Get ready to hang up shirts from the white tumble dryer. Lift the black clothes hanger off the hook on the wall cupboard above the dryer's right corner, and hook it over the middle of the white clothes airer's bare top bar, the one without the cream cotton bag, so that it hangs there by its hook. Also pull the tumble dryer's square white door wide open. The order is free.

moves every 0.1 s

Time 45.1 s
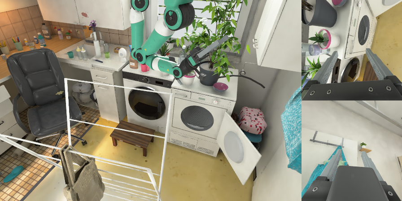C537 R562557411547425453429500430056e490602484 L562690564544580541490550414080e477621539

B514480453
B509487470
B504494486
B505496488
B511494476
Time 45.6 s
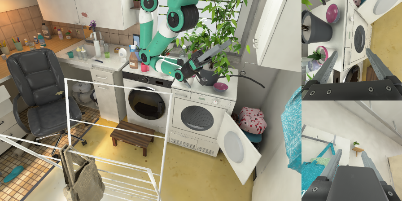C537 R559557402541425448422500438056e496602481 L575690554548580536481550415080e489621538

B519488458
B526483443
B531479432
B533477427
B532477427
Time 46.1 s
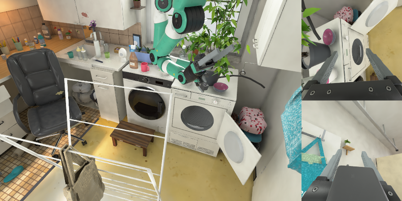C537 R556557390530425441411500454056e509602480 L602690535555580526465550421080e513621537

B530479433
B525483443
B519487457
B512493474
B506497487
